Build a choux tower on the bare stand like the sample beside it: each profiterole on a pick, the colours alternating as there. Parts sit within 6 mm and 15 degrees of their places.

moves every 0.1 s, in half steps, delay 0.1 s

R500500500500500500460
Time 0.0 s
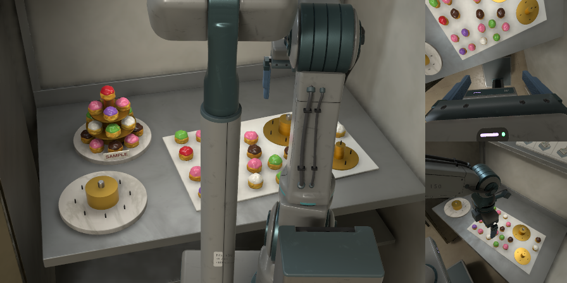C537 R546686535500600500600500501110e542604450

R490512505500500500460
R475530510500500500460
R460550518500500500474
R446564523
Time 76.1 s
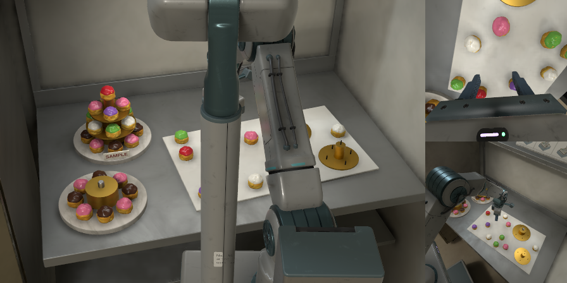C537 R514748587500600499573500432067e531638518

R593498551500496500500
R591498552502496500500
R593498551502496500500
R591498552500496500500
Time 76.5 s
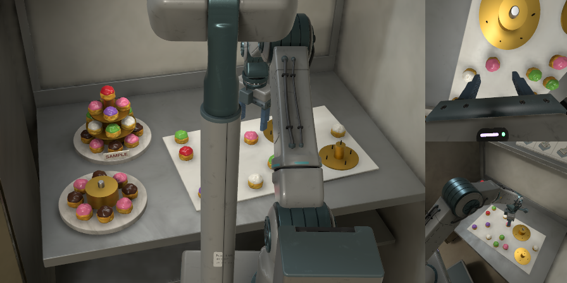C537 R534748598500600500575500434067e542644524

R589498550500496500500e553540527
R578500543
R561498532500498498500
R536498521
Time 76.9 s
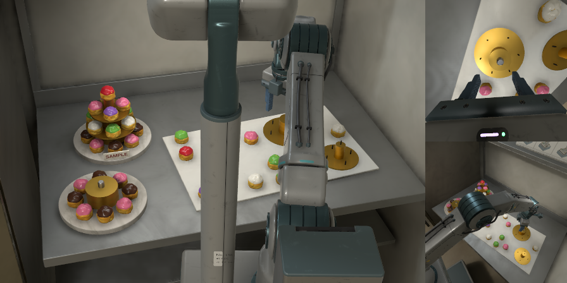C537 R553748608499600499577500436067e551653529

R515500509
hold
hold
hold
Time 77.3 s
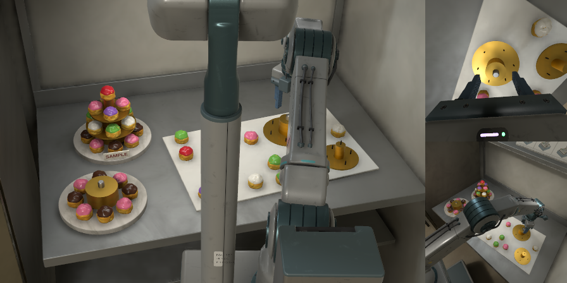C537 R556747610500600499577500436067e552654529

hold
R500514500
R500528500
R500536500
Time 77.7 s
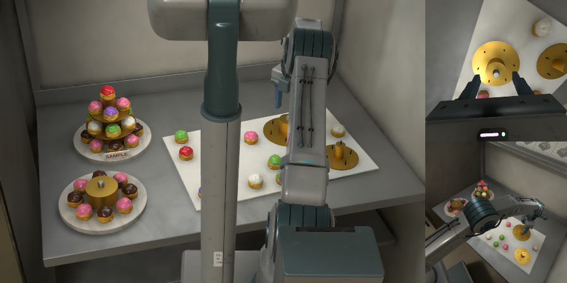C537 R556749610500600500577500436067e552655530

R500534500
R500534500
R500534500
R500528500
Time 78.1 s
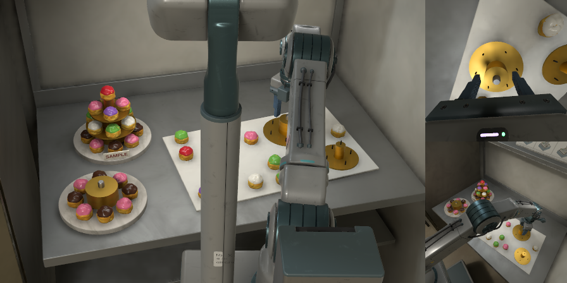C537 R556758610500600499577499436067e552659532

R500518500
R500510498
hold
R500502500
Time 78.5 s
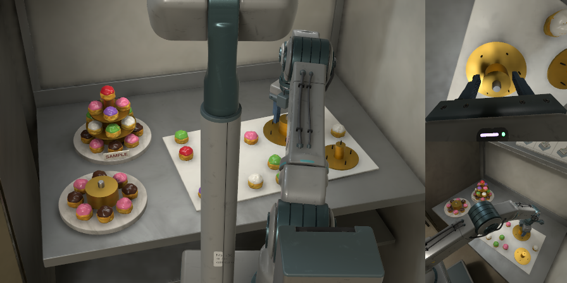C537 R556761610500600499577500436067e552661532

R500500500500500502477
hold
hold
R500500500
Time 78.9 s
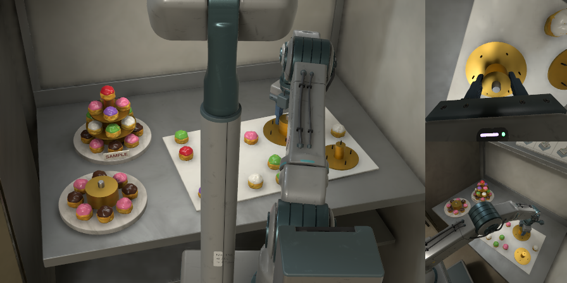C537 R556761610499600499577500436051e552661532

hold
hold
R487476491500498500490
R474454482502496500500
R464444477502496500500
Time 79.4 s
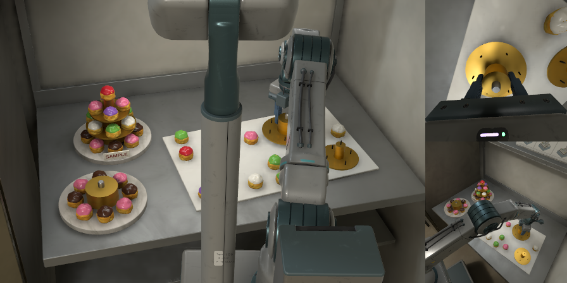C537 R553756608499600500578501437051e551656530

R459450474500496500500
R444466465498494500500
R427480453498492500500
R414488444500492500500
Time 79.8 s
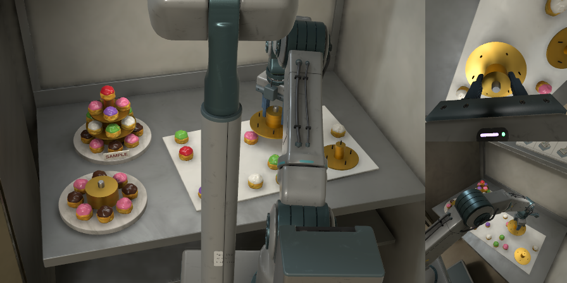C537 R541749600499600500581500441051e545646524

R410490442500492500500
R408492441500492500500
R408492443500492500500
R410490440500490500500
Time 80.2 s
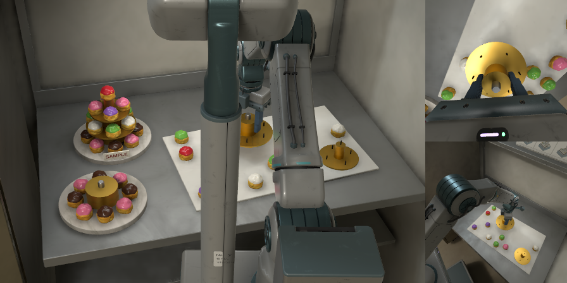C537 R518747586500600500585500447051e535637517

R410490440498490500500
R410490442498492500500
R410492442500492500500
R410492440500490500500
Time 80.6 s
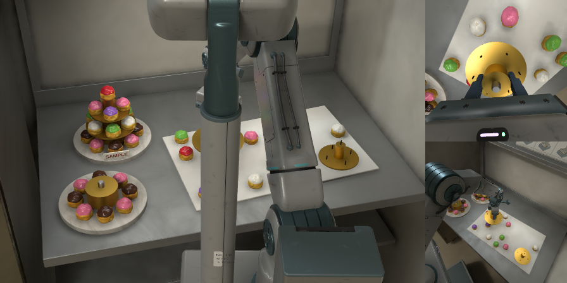C537 R498745574500600500588500453051e526632511

R408490441500490500500
R408490443500490500500
R408490443500490500500e466492477
R410492440500490500500
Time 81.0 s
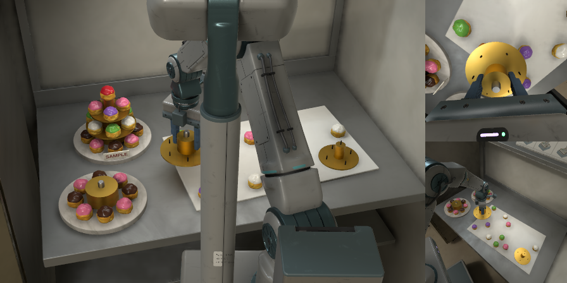C537 R478743561500600500591500460051e517629505

R410492442500490500500
R408490443498492502500
R408490443498492502500
R410492442500492500500
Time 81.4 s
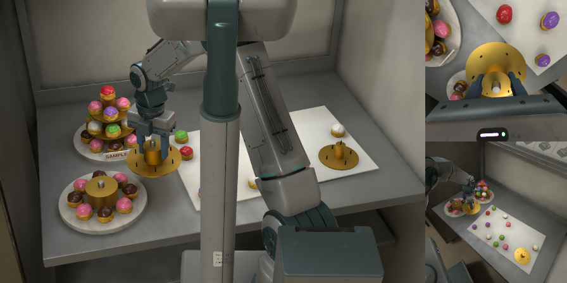C537 R460742550500600499594500465051e508628500

R410494440500492500500
R410498440500492500500
R416498446500492500500
R434500456
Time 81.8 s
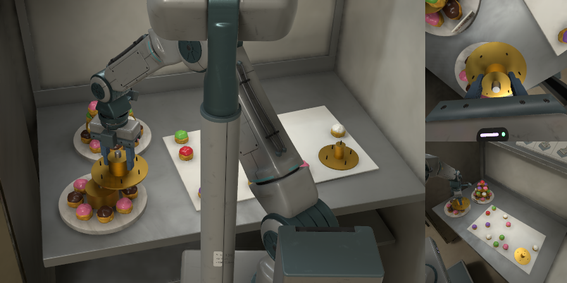C537 R441741538500600499596499471051e498631495

R453502470500496502500
R475500486
R493498495
hold
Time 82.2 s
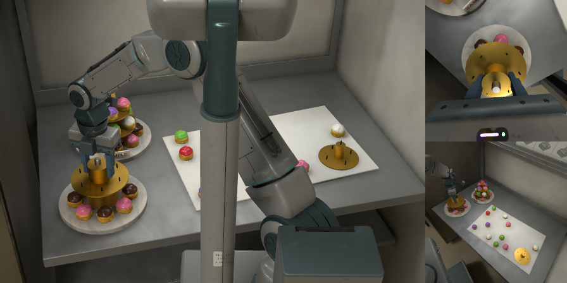C537 R434742533500600499596500472051e495632494

hold
R500500502
R500504500
R500508500
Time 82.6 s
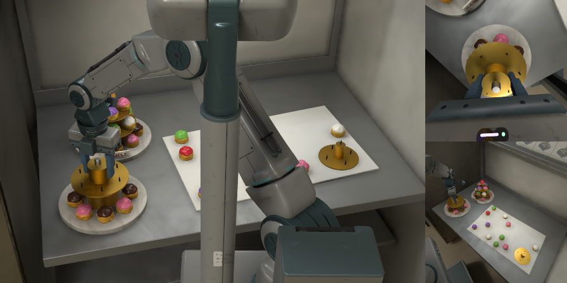C537 R434742533500600499596500472051e495632494

R502510500
R502510500
R502510500
R500510500
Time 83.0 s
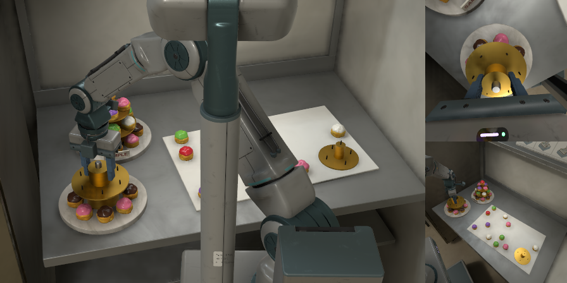C537 R434745533500600499596500472051e494633495

R500510500
R500510500
R500510500
R500510500
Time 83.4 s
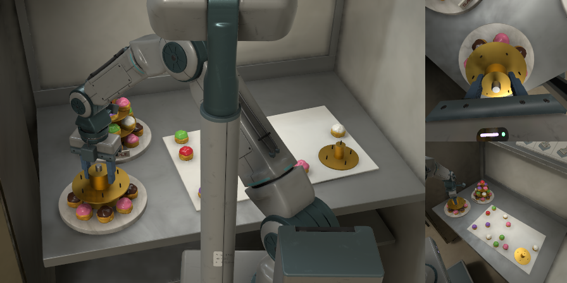C537 R434747533500600499596500472051e493635495

R500508500
R500506500
R500504500
hold
hold
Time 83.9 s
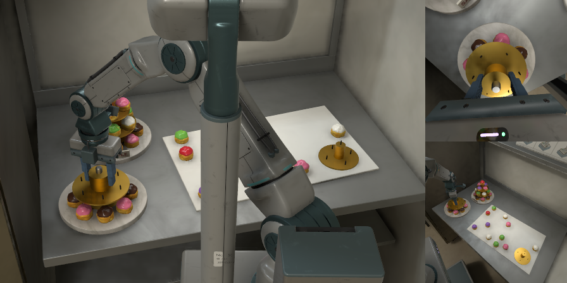C537 R434748534500600499596500472051e493635496

R500500500
hold
hold
hold
R500498500
hold
hold
hold
R500500500500500500513
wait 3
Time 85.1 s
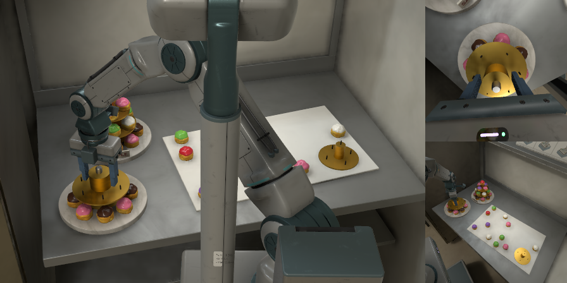C537 R434748534500600499596500472064e493635496

hold
R502482500
R502456500500500500488
R509442511
R519442526
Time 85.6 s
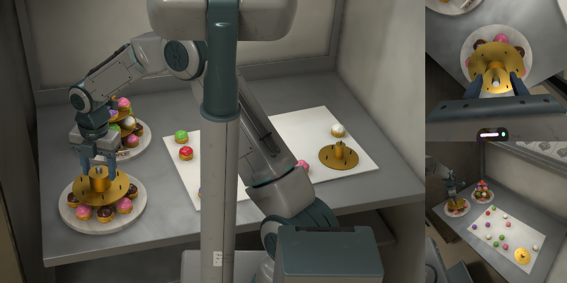C537 R435741534500600499596500472052e495632494

R533464549
R547494568
R556516581
R561522587
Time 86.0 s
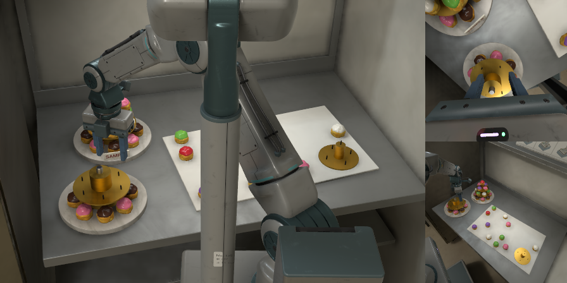C537 R444738548500600499596500472052e501632499

R561524589500498500500
R561526587
R561528587
R561526587
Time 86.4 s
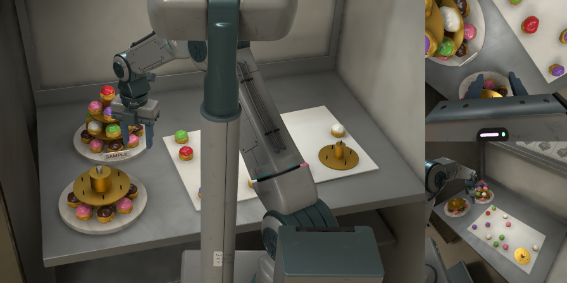C537 R458743567500600499596500473052e506638509

R561526589502498500500
R563526588
R561526587
R558526583
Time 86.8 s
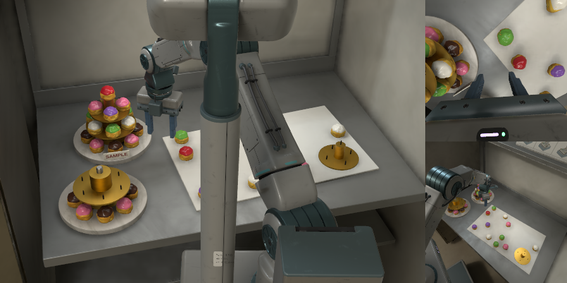C537 R471749586500600500597500474052e511648520

R549524570
R537518553500498500500
R521510530
hold
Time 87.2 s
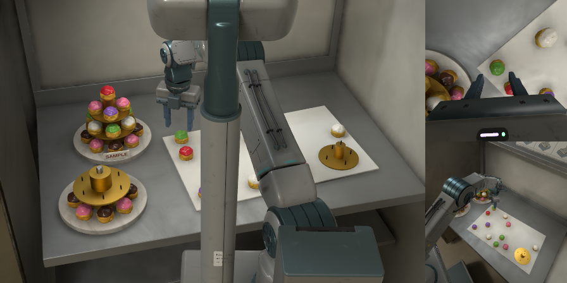C537 R480753598500600499597500475052e515657527

hold
hold
hold
R500518500
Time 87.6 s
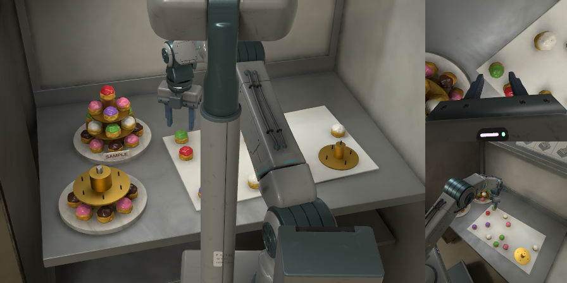C537 R480753598500600499597500475052e515657526

R502536500
R502542500
R500536500
R500524500
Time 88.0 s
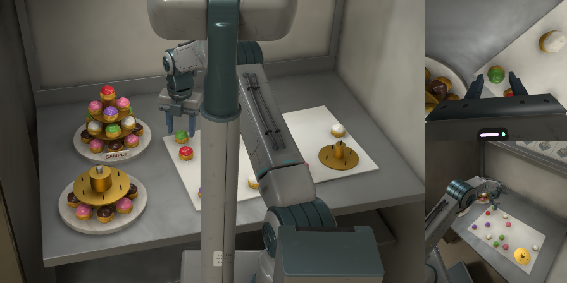C537 R480761598500600499597500475052e514661528

R500516500
R500508500
R500504500
hold
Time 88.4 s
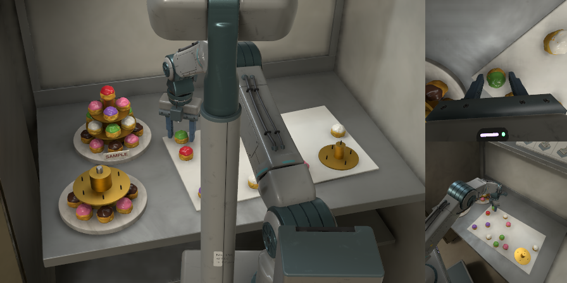C537 R480763598500600500597500475052e514662529

R500500500500500500493
hold
R500500500500500500493
R500500500500500500493
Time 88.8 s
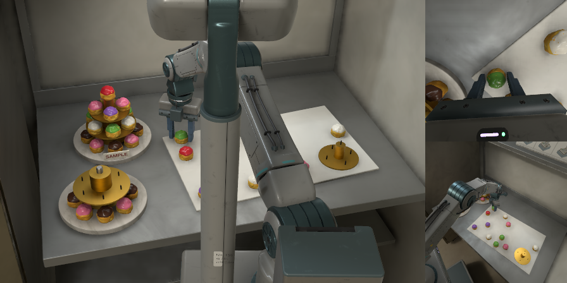C537 R480763598500600500597500475039e514662529

R500500498500500500493
hold
R500500500500500500493
hold
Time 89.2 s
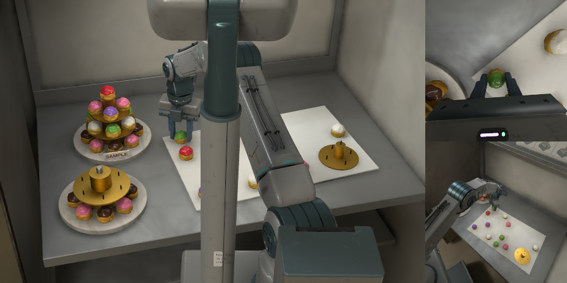C537 R480763598500600500597500475036e514662529

hold
R500500500500500500493
hold
R493492489
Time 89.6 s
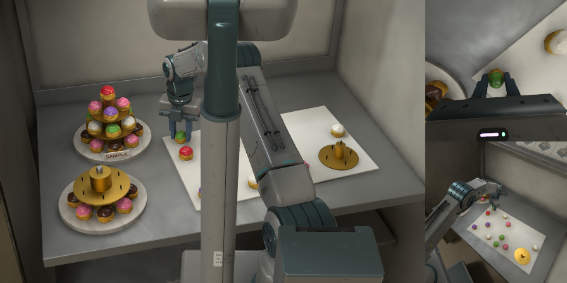C537 R480763598500600500597500475032e514662529

R481480470
R467466447
R455458430500500500508
R448456421e484440455
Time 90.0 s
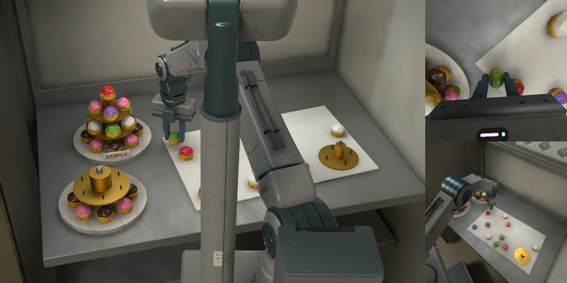C537 R471756585500600500597500475032e511652523

R446456419e483444453
R448458417e481448452
R446458417e481452450
R446458417e481456450
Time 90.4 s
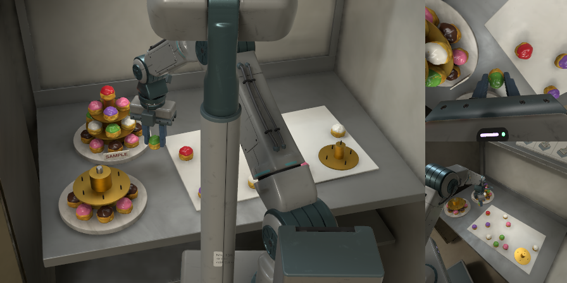C537 R461748570500600500597500475032e507641512

R446458417e481460450
R446460419e483464451
R448460421
R455464432
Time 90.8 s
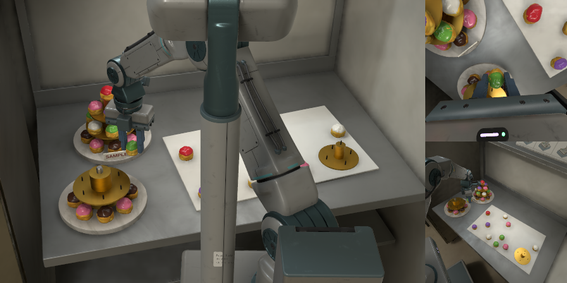C537 R449739552500600500597500475032e503632501

R467472447
R481484468
R493494487
hold
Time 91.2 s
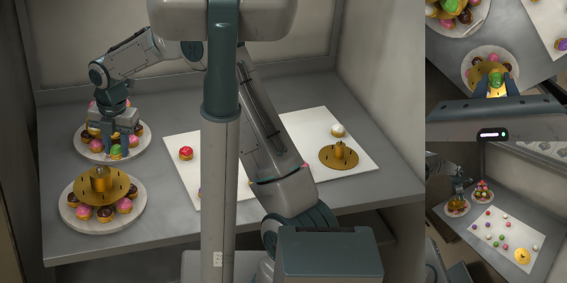C537 R444735544500600499597500475032e502629496

hold
R500520498
R499538494
R499546494
